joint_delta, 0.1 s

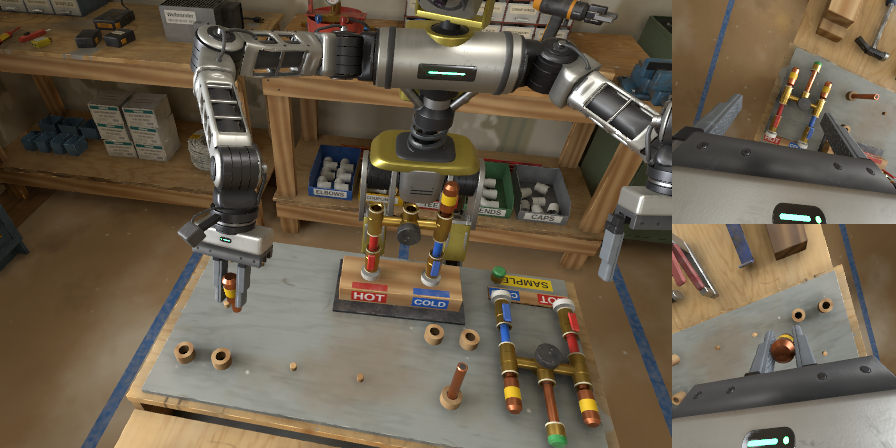R joints 112 47 -122 78 -87 61 41, 596 -339 180, 37 -7 -93, -18 -98 0, 24. L joints 73 41 -43 92 -121 109 39, 546 272 264, 36 4 -93, 10 -99 0, 110. Torso joints 431. Base. Camera 1016 -125 739, -73 -8 -67, -12 99 0

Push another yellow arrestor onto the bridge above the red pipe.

R554517496606492523535490 L498501500501500498500500 T501 B500500500
